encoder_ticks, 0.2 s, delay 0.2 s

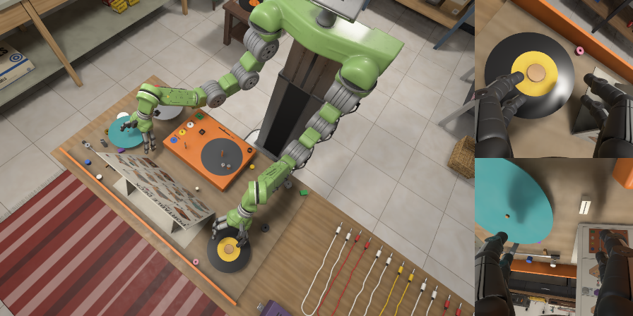R joints 20 19 45 60 137 123 27, 648 -406 102, 40 -14 -91, 3 99 -14, 126, tips 18 -74 147, 18 74 147, -18 74 147, -18 -74 147. L joints -4 16 47 56 146 100 -88, 727 163 94, 59 0 -81, 40 -87 29, 85, tips 18 50 146, 18 -51 147, -18 -50 147, -18 50 147. Torso joints 658. Base. Camera 875 207 1114, -39 -20 -90, -61 78 10
2278,2270,2566,2727,3610,3453,2352,126,18,-74,147,18,74,147,-18,74,147,-18,-74,147,2002,2233,2587,2682,3715,3190,1052,85,18,50,146,18,-51,147,-18,-50,147,-18,50,147,658,0,0,2048

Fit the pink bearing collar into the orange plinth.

2279,2270,2566,2727,3610,3453,2352,126,18,-74,147,18,74,147,-18,74,147,-18,-74,147,1985,2354,2473,2597,3779,2990,977,85,18,50,146,18,-51,147,-18,-50,147,-18,51,147,658,0,0,2048
